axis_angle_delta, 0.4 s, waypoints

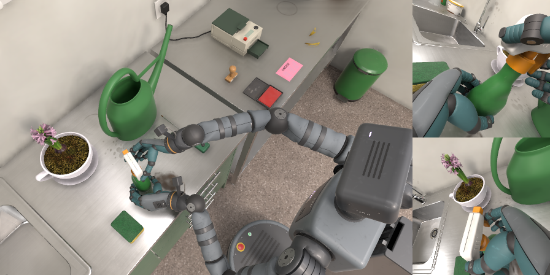R 589 230 184, 0 85 -53, 93 -20 -31, 84, tips 15 0 124, 20 99 125, 4 100 125, -13 91 122, -27 92 108. L 585 236 63, 84 -27 -46, -31 -95 0, 46, tips 15 -15 124, 20 -76 125, 4 -76 125, -13 -75 121, -28 -73 109. Camera 239 379 1037, 26 -39 -89, -78 -62 4

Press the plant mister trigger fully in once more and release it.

right position: 0.0 -0.1 0.0; rotation: 0.56 0.74 0.37 0.1; gripper: 9.6; thumb: 0.0 -1.2 -0.1; index: 0.1 0.8 -0.2; middle: 0.1 0.9 0.1; ring: 0.0 1.3 0.0; little: -0.1 1.1 -0.5
left position: 0.0 -0.1 0.1; rotation: -0.82 -0.44 -0.35 0.2; gripper: 3.1; thumb: 0.0 -1.8 -0.3; index: 0.0 0.9 -0.1; middle: 0.0 0.6 -0.1; ring: 0.0 0.2 0.0; little: 0.0 0.0 0.0
